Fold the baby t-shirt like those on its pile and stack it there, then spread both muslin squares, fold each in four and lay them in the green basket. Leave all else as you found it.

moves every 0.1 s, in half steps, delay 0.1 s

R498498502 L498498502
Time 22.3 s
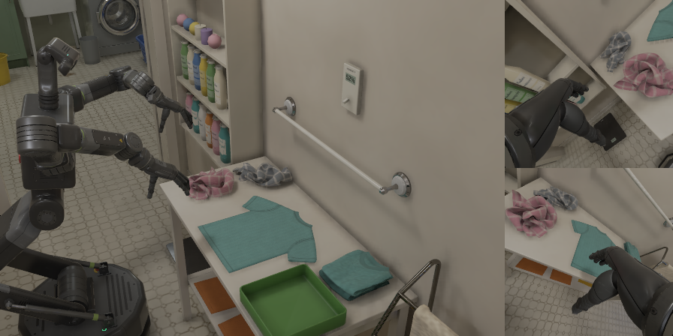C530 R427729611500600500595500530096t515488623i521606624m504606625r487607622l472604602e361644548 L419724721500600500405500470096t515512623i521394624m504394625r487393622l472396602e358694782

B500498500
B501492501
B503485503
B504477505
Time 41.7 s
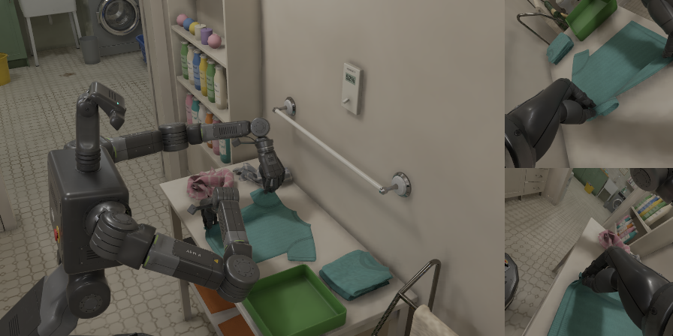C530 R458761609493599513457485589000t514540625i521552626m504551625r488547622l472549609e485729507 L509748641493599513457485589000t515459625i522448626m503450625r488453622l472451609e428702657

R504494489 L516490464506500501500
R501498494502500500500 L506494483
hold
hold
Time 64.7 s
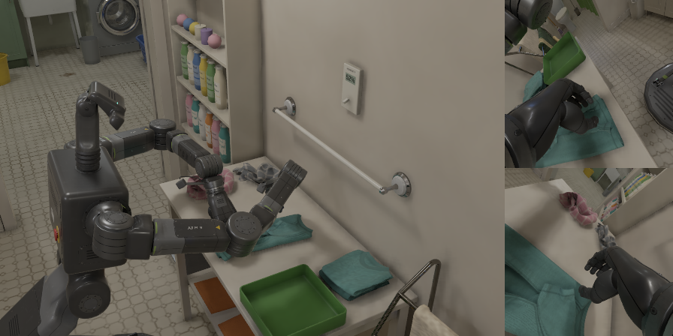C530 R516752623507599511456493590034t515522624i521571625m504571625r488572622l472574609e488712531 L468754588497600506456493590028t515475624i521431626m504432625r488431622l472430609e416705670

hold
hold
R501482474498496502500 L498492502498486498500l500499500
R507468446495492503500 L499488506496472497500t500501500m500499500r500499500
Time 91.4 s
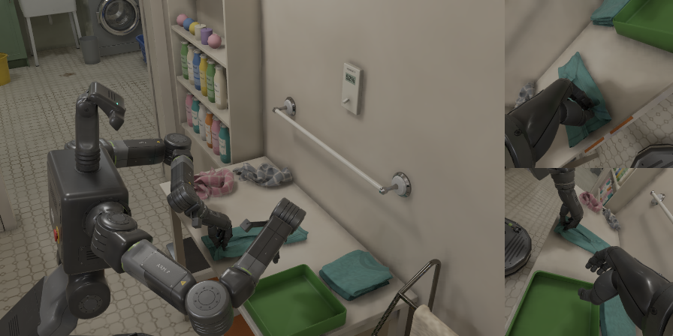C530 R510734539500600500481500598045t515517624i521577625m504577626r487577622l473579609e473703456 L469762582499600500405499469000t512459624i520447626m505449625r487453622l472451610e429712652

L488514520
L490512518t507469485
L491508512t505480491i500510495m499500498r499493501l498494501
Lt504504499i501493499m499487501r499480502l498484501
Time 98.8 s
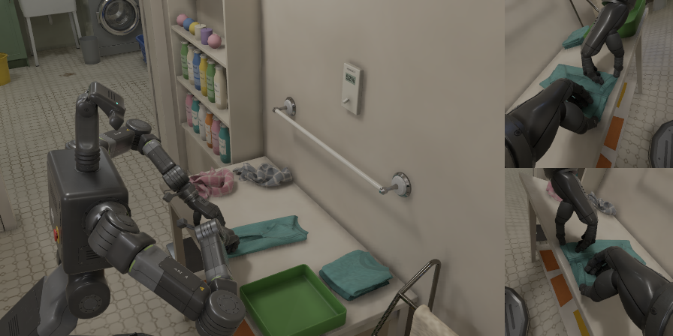C530 R467768580488598516541490591028t515526624i521568625m504569625r487569621l472571609e477727472 L458768602504598480405510531028t515474624i521432626m504432625r488431621l472429609e389712684

R498506500t499499500 L498506500
hold
hold
R500506500t500501500i500498500m500498500r500497500l500497500 Lt500499501i500504500m500502500r500502500l500503500
Rt500504500i500496500m500496500r500495500l500495500 Lt500497501i500506500m500505500r500504500l500505500
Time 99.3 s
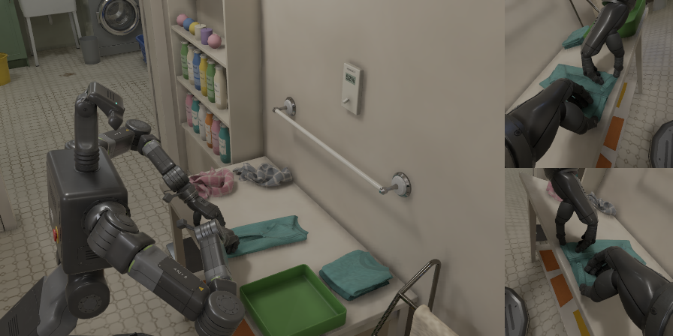C530 R467768580489598516541490591027t515526624i521568625m504568625r487569621l472571609e477727472 L458768602504598480405511531027t515474624i521432626m504432625r488431621l472429609e389713684

Rl500495500 Lt500496500i500506500r500504500l500505500
Ri500496500m500496500r500495500l500494500 Lt500495500i500506500m500505500r500504500l500505500
Rt499503500i500496500m500496500r500495500l500494500 Lt500495500i500506500m500505500r500504500l500505500
Ri500496500r500495500l500494500 Li500506500m500505500r500504500l500505500
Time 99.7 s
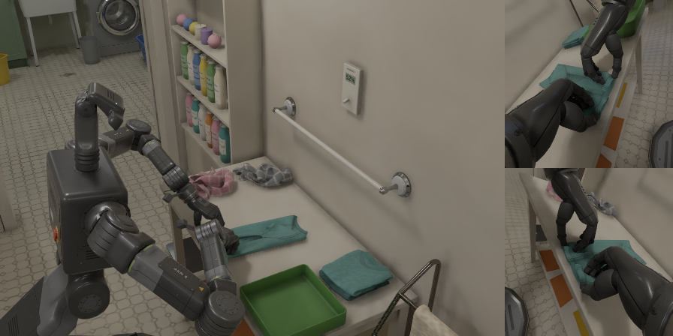C530 R468768580489598516540489591019t516530624i521563625m504564625r487563622l472564609e477727472 L458768602504598480405511531016t516470624i521440626m504437625r488436621l472436609e389713684

Rt499503500i500496500m500496500r500495500l501494500 Lt499496500i500507500m500505500r500504500l500505500
Rt499503500i500496500r500495500l501494500 Lt499495500i500507500m500505500r500504500l500505500
Rt499503500i500496500m500496500r500495500l500494500 Lt499495500i500508499m500505500r500505500l500505500
Rt500504500i500495500r500495500l500494500 Lt499495500i500507498m500505500r500505500l500505500
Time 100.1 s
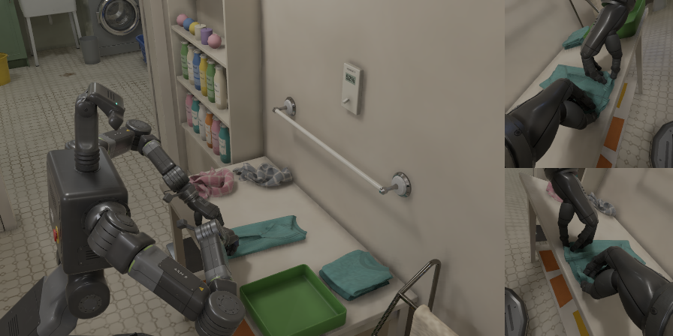C530 R468768580489598517540489591012t515533624i521558625m504561625r487558622l473556610e477727472 L458768602505598480406511531005t515465625i521447626m504442626r488441621l472442609e389713684

Rt500504500i500495500m500496501r500494500l500494500 Lt500494500m500501500r500505500l500505500
Rt500504500i500495500r500494500 Lt500493500r500505500l501506500
Rt500504500i500494499m500496500r500494500 Lt500492499r500505500
Rt500505500i500494499m500501500r500494499 Lt500492499r500505500
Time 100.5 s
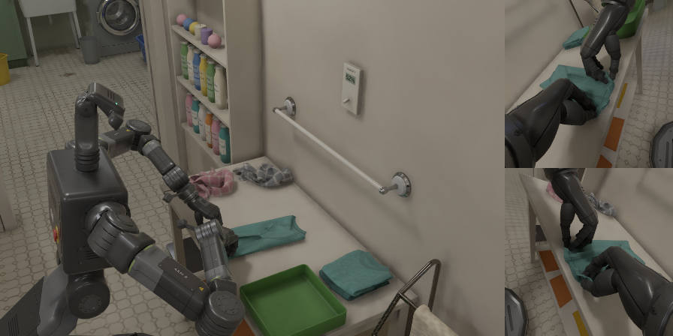C530 R468768580489598517540489591005t515536625i521554626m504558625r487552622l472549610e477727472 L458768601505598480406511531000t515461626i521451625m504443626r488447622l472449610e389713684

Rt500507500i500494499 Lt500491497i500503499m500502499r500505500
Rt500505499m499500500r500499499l500501500 Lt502480491i499510496m500506497r500504500
Rt501515495i499491497m500495499r501499500 Lt504471485i498516493m500509496
Rt502526489i498485494m500491498l500499500 Lt505470484i497518492
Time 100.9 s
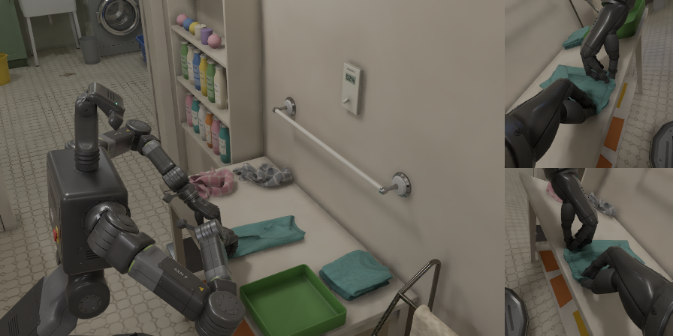C530 R468768580489598517540489591004t515537626i521552626m504558625r487548621l472550610e477727472 L458768601505598480406511531000t513455624i522450626m504444624r488452622l473451609e389713684

Rt504535483i498480491m500490496l500499500 Lt506474486
L500504502
R500506498m501491497 Lm501506497
R502506498m501492497 L502506502
R504506499
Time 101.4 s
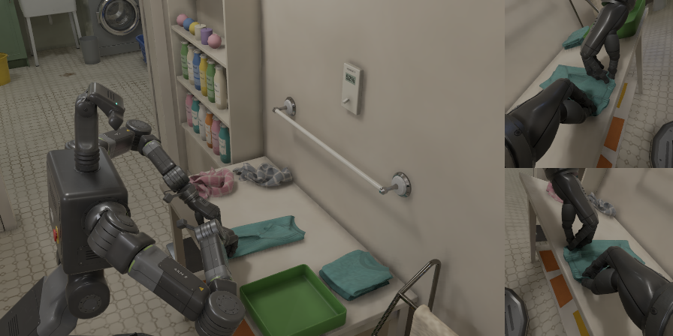C530 R468768580489598517540489591001t515538625i520553626m504555625r488547622l472549610e477727472 L458768601505598480406511531000t512450622i522453625m503446624r488453622l473451609e389713684

R504508501 L502506502
L503506505
R504506499
R506508499 L503506505
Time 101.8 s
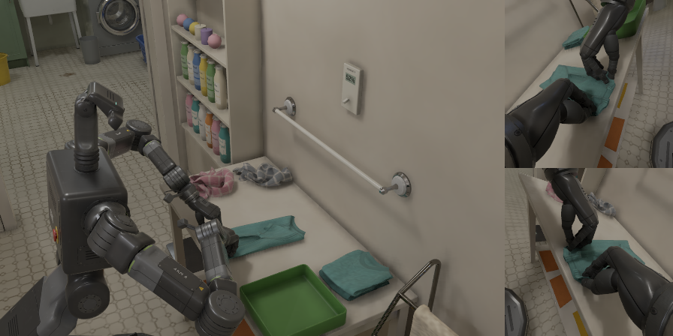C530 R468768581489598517540489591000t515538625i520553626m504554624r488546621l472549610e477727472 L459768602505598480406511531000t513450622i522453625m503447624r488454621l473451609e389713684

hold
hold
hold
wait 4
R502488498e506486499 L499484504502500502500
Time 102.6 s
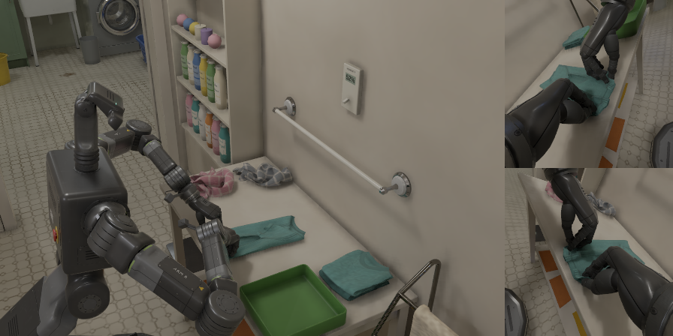C530 R468768581489598517540489591000t515538625i520553626m504554624r488546621l472549610e477727472 L459768602505598480406511531000t513450622i522453625m503447624r488454621l473451609e390713684

R504468499 L499466506501500504500
R508456502498502502500 L503454505
R508456502i499479491 L506456501
R508458502 L510458502502500502500
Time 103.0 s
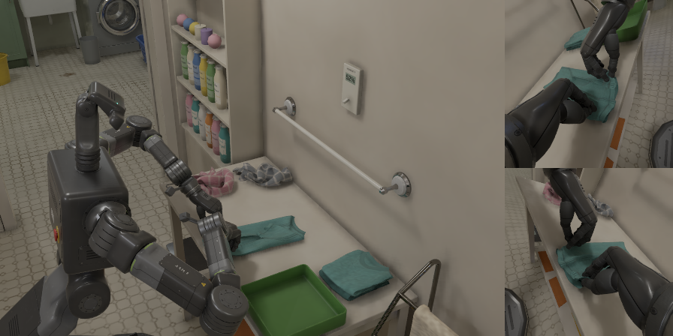C530 R470761581488598515542491591000t515538625i520552626m504554625r488547622l472549610e480723473 L460761603503598481405509531000t512450622i522453625m503446624r488453622l473451609e390708685

R509462504498500500500 L512460502
R507476504m501493497 L507474504t506478488i497512493r500496500l500496500
hold
L498498500
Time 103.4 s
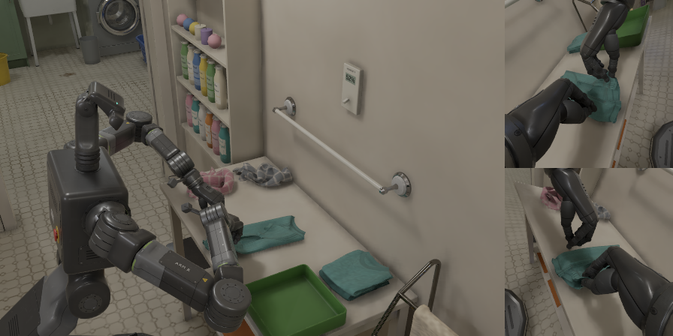C530 R472756581488598514542492591000t515538625i520552626m505554625r488547622l472549610e481721475 L462756604502598481405508531000t513449621i523453624m503446624r488450622l473448609e392704685

Rt504535483 Lt505485493i497508496m501505498
Lt503494497i498504499m501503500
Lt502502501i500500501m500500501
Lt502504501i501499500
L498500500i501499500
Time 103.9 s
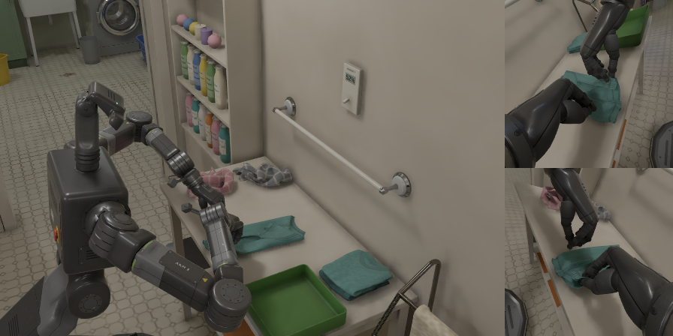C530 R472756581488598514542492591000t515538625i520552626m505554625r488547622l472549610e481721475 L462755603502598481405508531000t512450622i522452625m503444625r488449622l473447609e392704685

Lt501503500
hold
hold
hold
R499504496502500500500 L496500501504494501500i501498501m500499500
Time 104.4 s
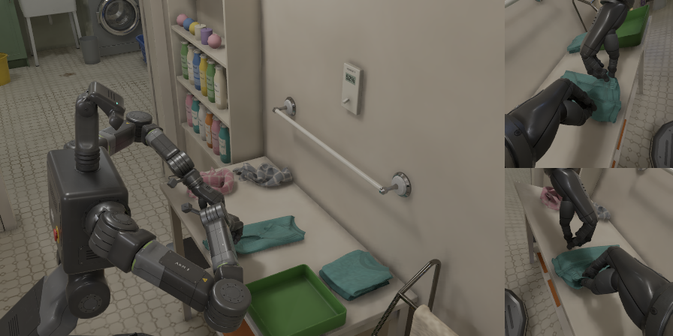C530 R472756581488598514542492591000t515538625i520552626m505554625r488547622l472549610e481721475 L462756603502598481405508531000t512452621i523452625m503445625r488449622l473447609e392704685

R500508492 L493500503505488503500t500508501i502494502m500496500r499495500l499495501
R500510490504500501500 L494500501507484504500t500520502i502483503m500491500r500490500l499489501
R498508489504498501500 L496500499507482504500t501525501i502480502m500487500r500478501l500486500
R498508489504498501500 L496502499507482504500t501519501i500484501m501487500r500484500l500486499
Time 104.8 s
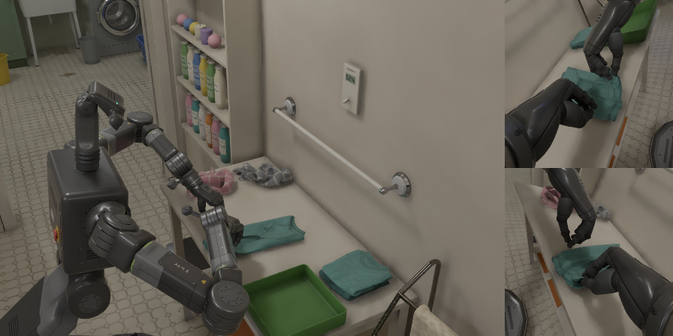C530 R472758580488598516542491590000t515538625i520552626m505554625r488547622l472549610e480721473 L461756604501599485403505525003t512460622i524445627m503440625r487444622l472442610e393705684

R500508492504500501500m500492496 L496502499507484504500i499489499r500490499
R499508494504500501500 L496504497506486501500t501504501i498496499l500493499
R499506494504498501500 L499506496504490501500i498498499e519500490
R499504496504498499500 L500510492504492501500i498500499
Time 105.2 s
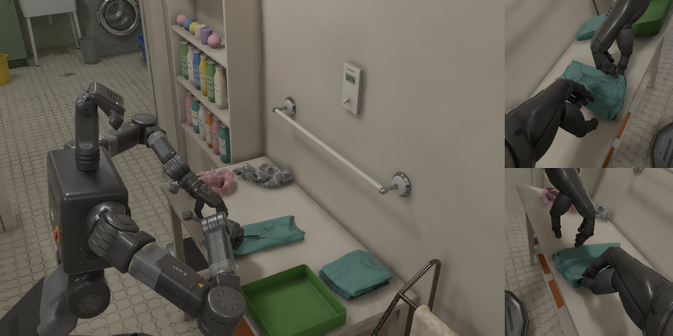C530 R472760578487597519541488590000t515538625i520552626m504554625r488547622l472549610e477721468 L460757604501599490401502512037t513479624i523428627m504427625r487428621l472426609e398706682

L502512490504492501500t501499500m500501500
R498500498502500500500 L502516488504492503500
L502516490504490503500t501499501i499501500
L502516490504490501500
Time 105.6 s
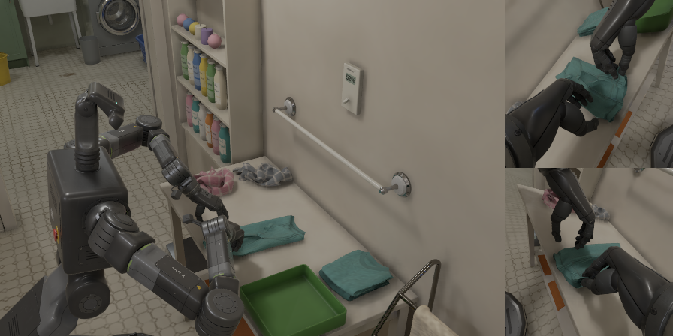C530 R472760578487597520540486591000t515538625i520552626m504554625r488547622l472549610e477721467 L461760602500600492400501507036t514479624i522428626m504428625r487428621l472425609e402707679

L500516492504492501500
L499518494
L499520496
L498520498
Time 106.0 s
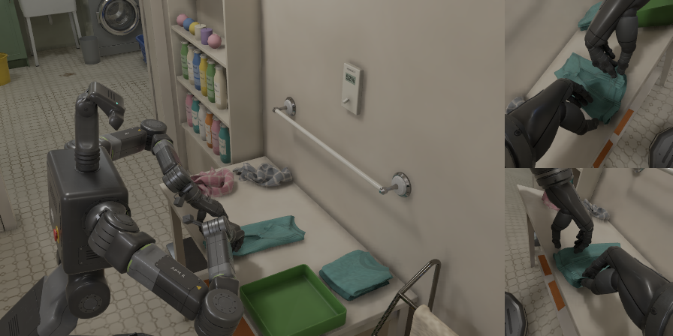C530 R472761578486597521540486590000t515538625i520552626m504554625r488547622l472549610e476721467 L462764600499600494400500502035t514478625i521429626m504428625r487428621l472425609e405710677

L500516500
L498514500
L498510500
L498506500
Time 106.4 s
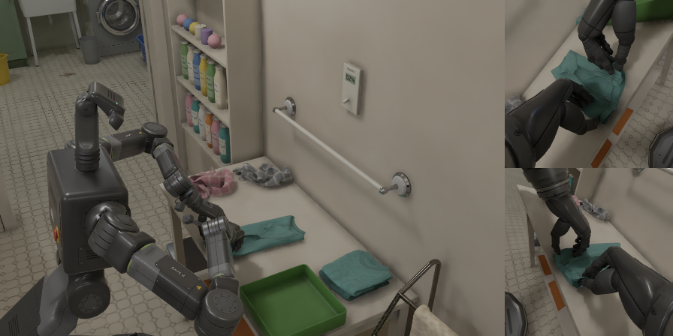C530 R472761578486597521540486590000t515538625i520552626m504554625r488547622l472549610e476721467 L462767600499600494400500502035t514478625i521429626m504428625r487428621l472425609e405713676

L498506500
Li500499500
Lm500498501
Li500498500
hold
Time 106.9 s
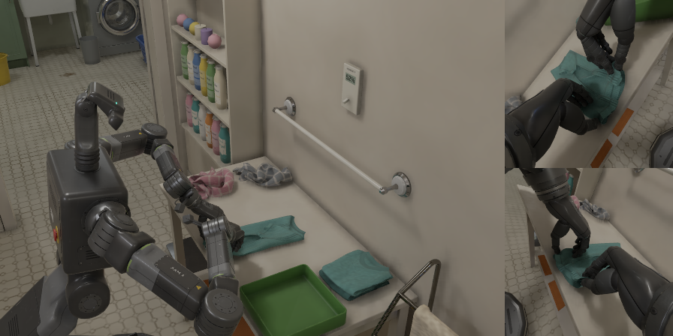C530 R472761578486597521540486590000t515538625i520552626m504554625r488547622l472549610e477721467 L462768600500600494400500502034t514478625i521429625m504429625r487427622l472425609e405713676

Li500497500r500500501
Lm500497501
hold
Lt501497499i500499500m500499501r500503500l500503500
Lt501494500i500504500m500503501r500506499l500506500
L496502499r500506499l500506500
L496502499t500496500m500504500r500506500l500506500
L496502501t500495500i500504501m500504501r500505500l500505500
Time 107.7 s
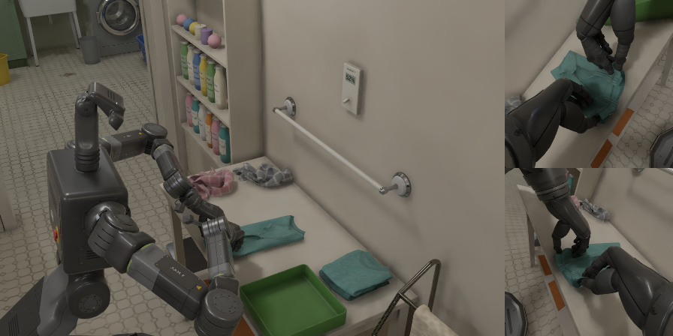C530 R472761578486597521540486590000t515538625i520552626m504554625r488547622l472549610e477721467 L462768600500600495400500502027t515473625i521431625m504432625r487433621l472431609e405713676

L498502502t500495500m500504501r500505500l501505500
Lt500496500i500505500m500504501r500505500l501505500
L498504502t500495500i500507499m500505500r500505500l500504500
L498504502t500495500i500507500m500505500r500505500l500504500
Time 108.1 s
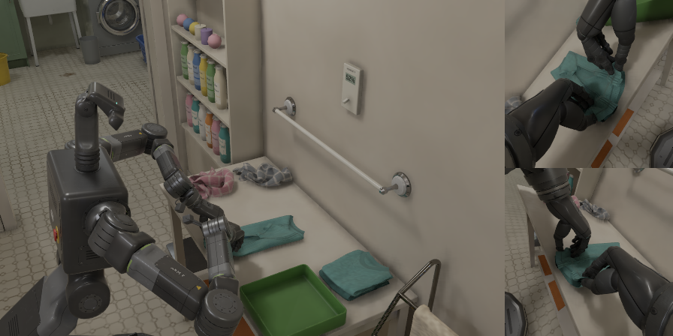C530 R472761578486597521540486590000t515538625i520552626m504554625r488547622l472549610e477721467 L462768600500600494400500502017t515468625i521436626m504436625r487440622l473438609e405713676

L498504502t500495500i500506500m500505500r500505500l500504500
Lt499495500i500506500m500505501r500505500l500504500
L497504504t499494499i500507499m500505500r500505500l500504500
Lt499493499i500507499m500505500r500505500l500504500
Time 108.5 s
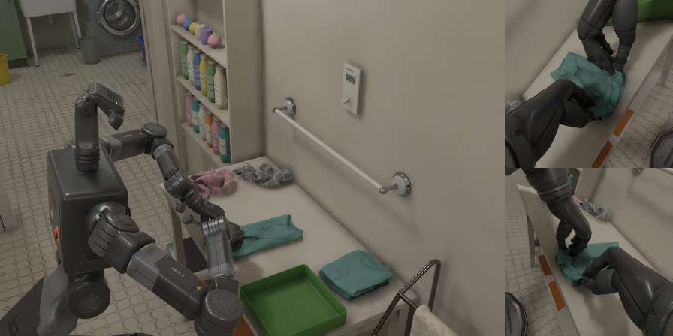C530 R472761578486597521540486590000t515538625i520552626m504554625r488547622l472549610e477721467 L463768600500600494400500502006t515463625i521443626m504442626r487446622l472443609e405713676

Lt500493500i500507500m500506500r500505500l500504500
L498504502t500493499i500506499r500505500l500504500
Lt500498499i500507499m500500499l500505500
Lt500491497i499505498m500502499
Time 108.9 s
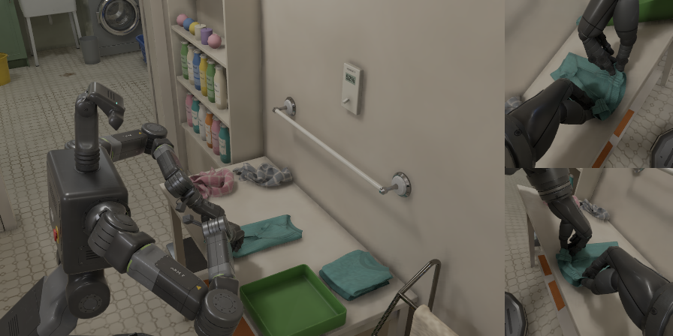C530 R472761578486597521540486590000t515538625i520552626m504554625r488547622l472549610e477721467 L463768600500600494400500502001t516463626i522447626m504446626r487453622l472449609e405713676

Lt501478492i498511496m501505498
Lt503467486i498515493m501509497
Lt504462482i498517492m501509496
Li498518491
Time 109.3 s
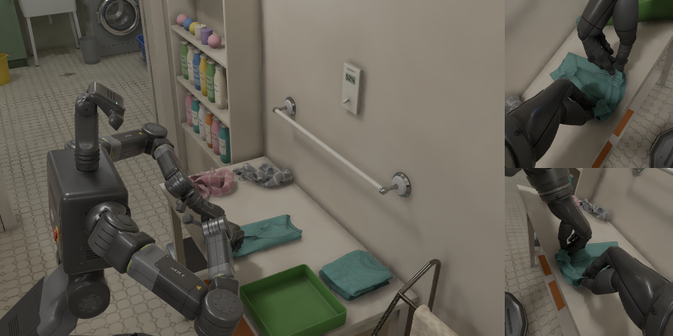C530 R472761578486597521540486590000t515538625i520552626m504554625r488547622l472549610e477721467 L463768600500600494400500502000t515462626i522449626m505450624r487453622l472451609e405713676

Lt504463483m500507497
Li496520491m500508496
R498496502 L497496505500502500500e499490504
R500494502 L496480509496506497500e487480514
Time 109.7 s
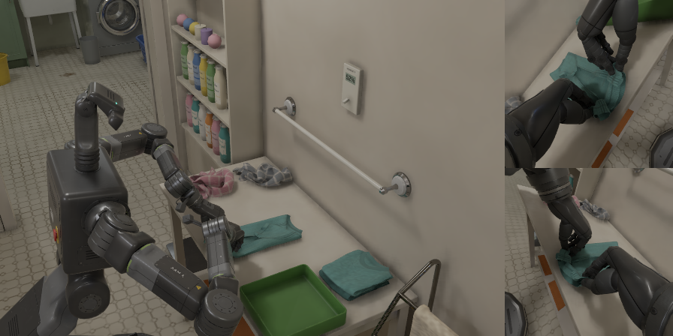C530 R472761578486597521540486590000t515538625i520552626m504554625r488547622l472549610e477721467 L463768600500600494400500502000t515459625i522446627m504449625r487453622l472451609e405713676

R499492504 L498466512495512497500
R499488504 L498458512493514496500
R497486504 L500460512493514496500
R499482506496500499500 L501462513493514494500
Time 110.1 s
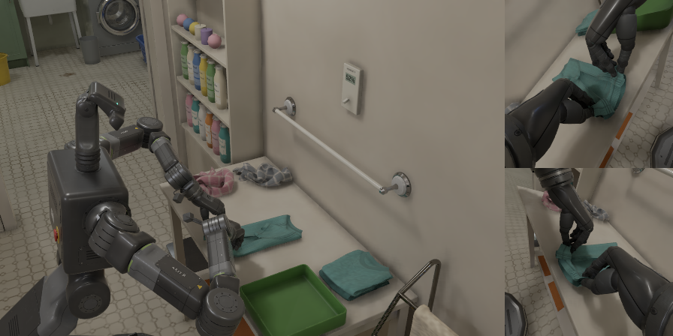C530 R472759578486597521540486590000t515538625i520552626m504554625r488547622l472549610e477721468 L463762602501600490401502510000t515458625i523445627m504449625r487453622l472451609e401708680

R502480509495500497500 L504464511493514494500
R504476511495500497500 L504466511495512497500
R502478509495500497500 L504472509495510497500
hold
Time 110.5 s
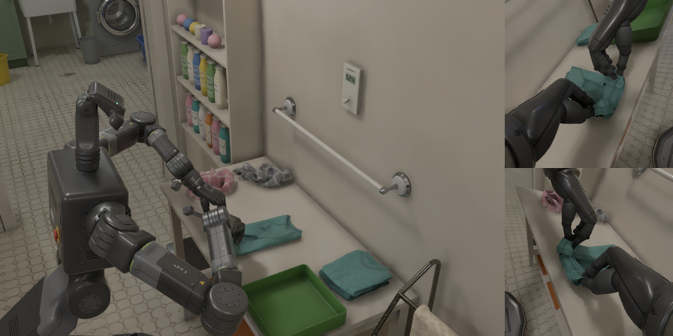C530 R473755580488598517540489591000t515538625i520552626m504554625r488547622l472549610e480720472 L464754605503599485402506520000t515458625i523445627m504449625r487453622l472451609e395703683

hold
R498498500 L498498500
hold
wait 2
R506482499498502502500 L505482503502502500500
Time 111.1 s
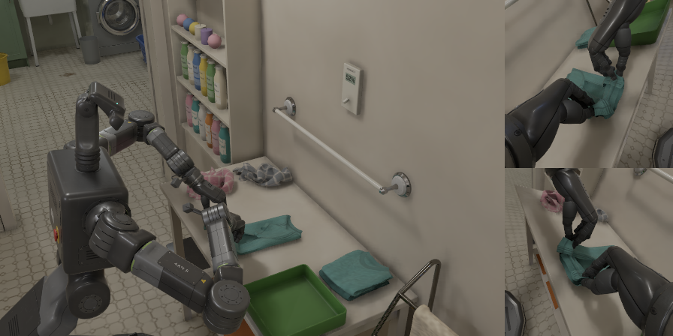C530 R473754580488598516540490591000t515538625i520552626m504554625r488547622l472549610e480720473 L464754605504599485402507521000t515458625i523445627m504449625r487453622l472451609e394703684

R514468501496504501500 L513468507502502502500
R523460505496504501500 L522460511501504504500
R529462506496502501500 L530464514e511466496
R537462510496502501500 L537464518500504502500
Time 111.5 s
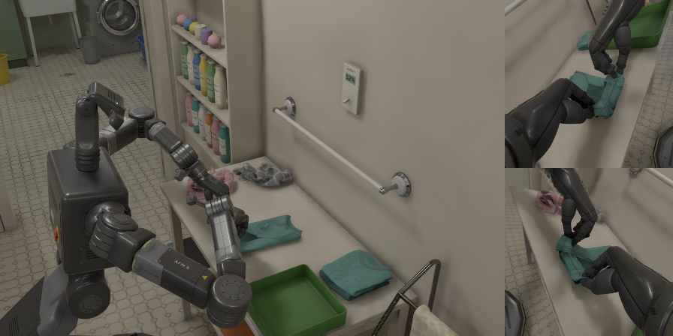C530 R478747581488598514543493590000t515538625i520552626m504554625r488547622l472549610e483716475 L468747607501599486403504523000t515458625i523445627m504449625r487453622l472451609e396698683

R543464511494502499500 L541466519500502502500
R548470514494504499500 L547470522502502502500
R552472515494504499500 L552474523502504502500
R556476518496504501500e515480526 L554476524502504502500
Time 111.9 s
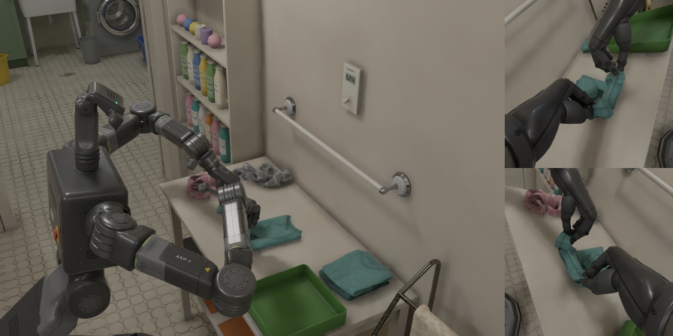C530 R486742583488599510544496590000t515538625i520552626m504554625r488547622l472549610e485713479 L477742611499599486403503525000t515458625i523445627m504449625r487453622l472451609e399694682

R558478518496504501500 L556480524502502502500
R559484518496504499500 L558486524502502502500
R556490518496502499500 L557490522502504502500
R536494512496502499500 L536494514
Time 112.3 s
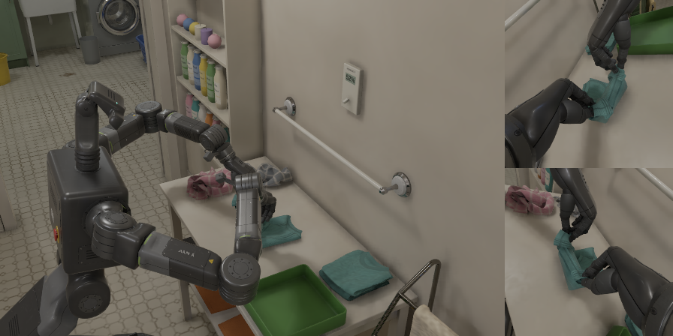C530 R499738587488599508547499589000t515538625i520552626m504554624r488547622l472549610e488709485 L489739616496599487404500527000t515458625i523445627m504449625r487453622l472451609e405692679

L511496506500500500500
hold
hold
L498498500
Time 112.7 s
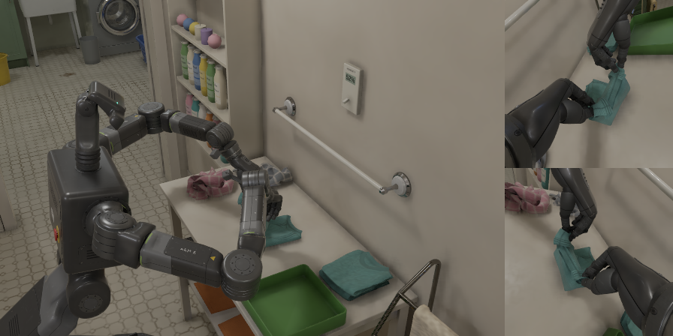C530 R502738588488599506547500588000t515538625i520552626m504554624r488547622l472549610e489709487 L492738617496599487404500527000t515458625i523445627m504449625r487453622l472451609e407693677

hold
hold
hold
hold
R519502508 L519502508502500502500e514496491
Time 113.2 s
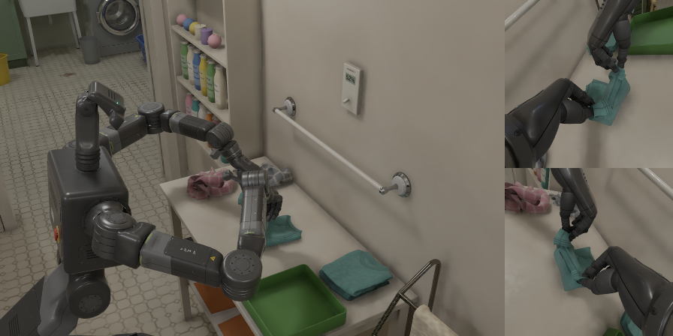C530 R502738588488599506547500588000t515538625i520552626m504554624r488547622l472549610e489709487 L492738617496599487404500527000t515458625i523445627m504449625r487453622l472451609e407693677

R541506517498500502500 L541506517e528498481
R551512521496500501500 L553512519502500502500
R549516520494502501500 L549516518504500503500
R545520520 L545520518504500503500
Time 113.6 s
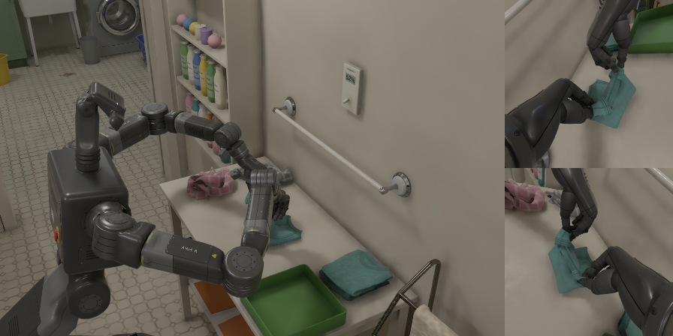C530 R510740592487599504547503588000t515538625i520552626m504553624r488547622l472549610e491710494 L501741620494599488404497527000t515458625i523445627m504449625r487453622l472451609e413693673

R543524519496502499500 L543524517504500503500
R539530516496502499500 L539530516502500502500
R538532516496502499500 L538534516502500502500
R534538513496502499500 L534536515504500503500
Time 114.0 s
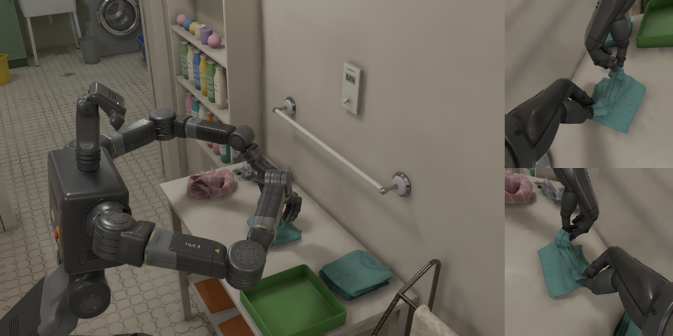C530 R518745595486599502548505587000t515538625i520552626m504553624r488547622l472549610e491711499 L509745624491599489404495527000t515458625i523445627m504449625r487453622l472451609e418696669

R528540512496502501500 L528540512504500503500
R523542509496500501500e499508526 L525542509504500503500
R519544508496500499500 L519546508504500503500
R513544505496502499500 L513544507504500503500
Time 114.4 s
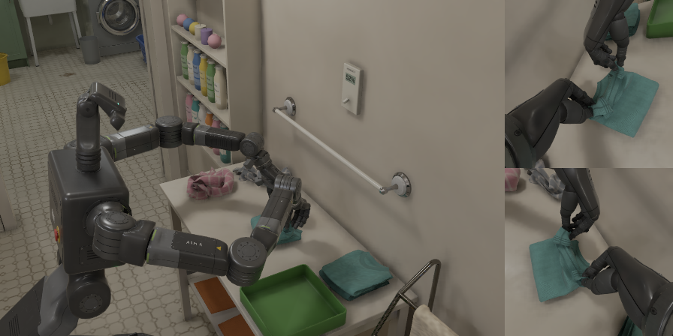C530 R525754598485599499549508587000t515538625i520552626m504553624r488547622l472549610e491713505 L515754626489599491404491527000t515458625i523445627m504449625r487453622l472451609e424701663

R507544504496502499500m500493497 L505544503504500503500
R502526502 L502526502
hold
R498498500
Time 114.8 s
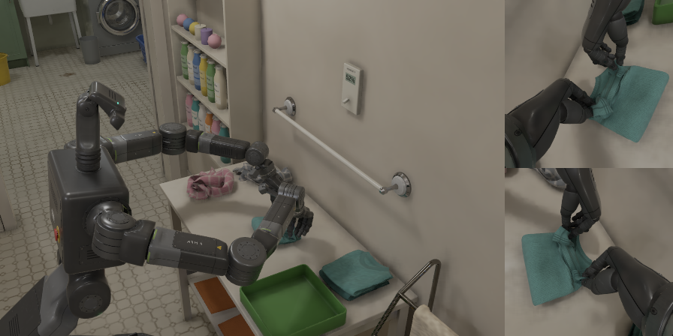C530 R527763598486599496550510586000t515538625i520552626m504553624r488547622l472549610e490716508 L518763627487599493404489527000t515458625i523445627m504449625r487453622l472451609e426705659

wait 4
L498496502
hold
hold
hold
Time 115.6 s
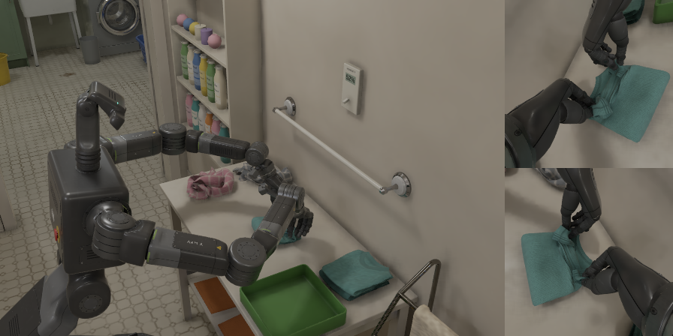C530 R527763598486599496550510586000t515538625i520552626m504553624r488547622l472549610e490716508 L518763628487599493404489527000t515458625i523445627m504449625r487453622l472451609e426705659

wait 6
R498500500505502497500 L498500502499498494500e496498507
R496500497509504494500t503526489i500486494m500498498r499505501l499504500 L496500501496496489500t503476489i497515494m500503498r500495500l499496501e486500518
R496502497512506492500t501506496i501502499m500507500r499510500l499511501 L496502501497496487500t501497497i498500498m500492500r500491500l499490501
R498500498512506492500t500489499i499513500m500512500r500519500l500518500 L496502499497496485500t500515499i499488498m500486500r499482501l500481500
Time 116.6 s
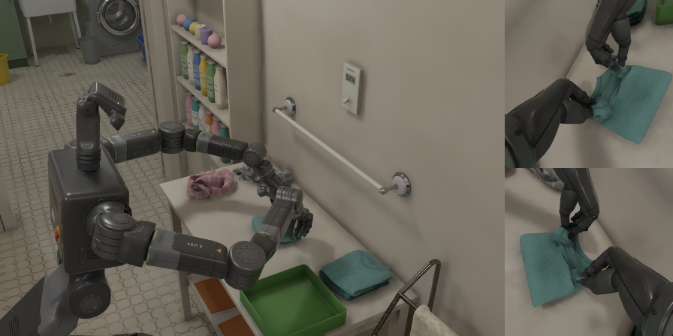C530 R528763598489599502552504585000t515540624i523554626m504555624r487552622l471553610e490717504 L518763628493599491403496525000t515458625i523444627m504446625r487449622l471447610e423705662

R500502502512506492500t500484500i499515499m500514501r501513500 L500502500497496485500t500518500i498487499m500488500r500483500l501484500
R505500505514506493500t500483501i498515499r501508499l501507499 L506500501495494485500t500518500i499487499m500490500
R507500508514506491500t500493501i500506500m500504501r500505500l501506499 L510500500495494485500t500507500i499495500r501495499l501495500
R509500506514506491500t500499500i500501500 L511500498497494483500t500501500
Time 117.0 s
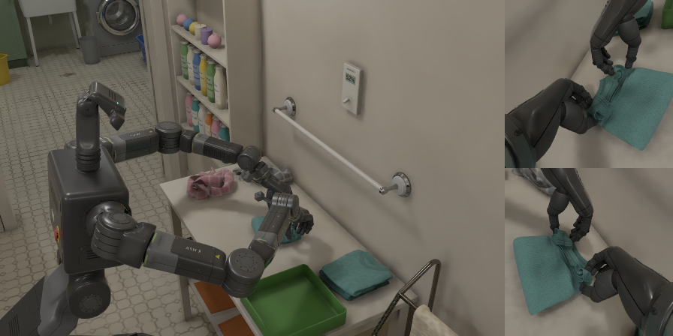C530 R528764599494599510555494583030t515525624i521569625m504569625r488565621l472567609e489720501 L519764628503599489403505522028t515475624i521431625m504433625r487433622l472431610e421706665

R509500508514506491500l500503500 L508500500497494483500i500501500r500499500
R509500508512506492500 L510500500497494485500
R515500507508504493500 L516500503498496491500
R521498508 L522498504499498496500
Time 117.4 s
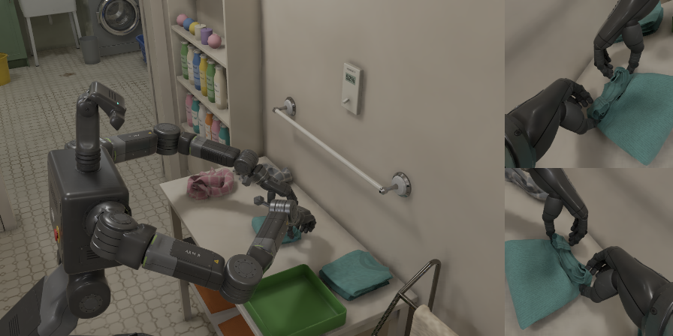C530 R532764601501598520558483580029t515525624i521569625m504569626r488568622l472571609e488723499 L523764628514598487403516517029t515475624i521431625m504431625r488431622l473429610e419709666

R525498509 L525498507
R525496509 L527498508
R525498507e505490524 L527498508
R525496509 L525496507
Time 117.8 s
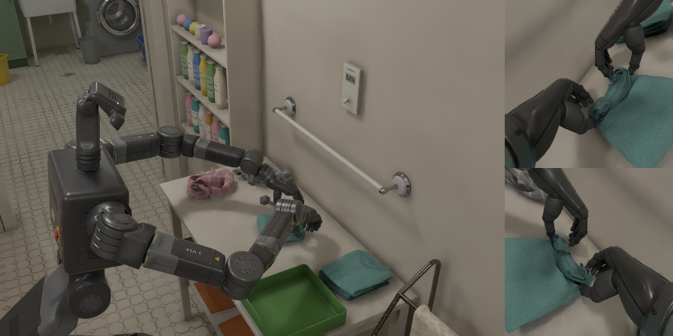C530 R536764603502598520558483580029t515525624i521569625m504569626r488568622l472571609e488722502 L528764629515598487403517517029t515475624i521431625m504431625r488431622l473429610e422710663

R527496510 L525496507
R525494507 L523494509
R521474498 L513474515
R515452485 L502450521e503474507
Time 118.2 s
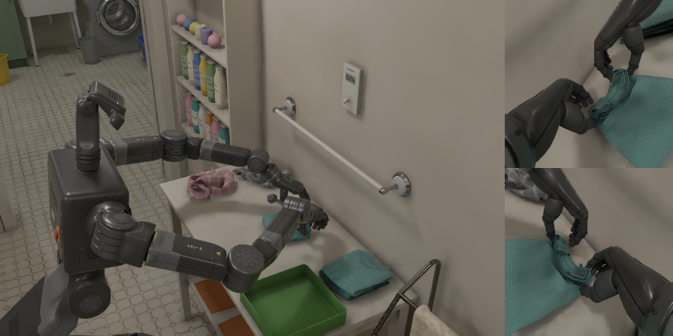C530 R542764605502598520558483580029t515525624i521569625m504569626r488568622l472571609e489721507 L533764631514598487403517517029t515475624i521431625m504431625r488431622l473429610e426710657

R511438478 L495438525e497466514
R511442478 L493442523
R507460487 L495460515
R501486494
